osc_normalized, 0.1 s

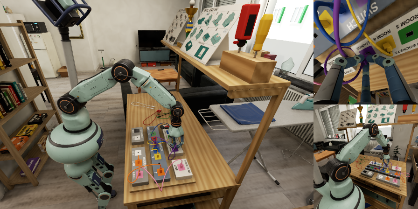R 574 -180 900, 1 -11 -99, 88 47 -4, 8, tips 0 -12 146, 9 5 145, -11 7 146. Base. Camera 351 -819 1580, 14 85 -50, 99 -16 0

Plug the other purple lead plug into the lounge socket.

[0.000, 0.000, -0.005, 0.000, 0.000, 0.000, 1.00, 0.000, 0.000, 0.000, 0.000, 0.000, 0.000, 0.000, 0.000, 0.000, 0.000, 0.000, 0.000]
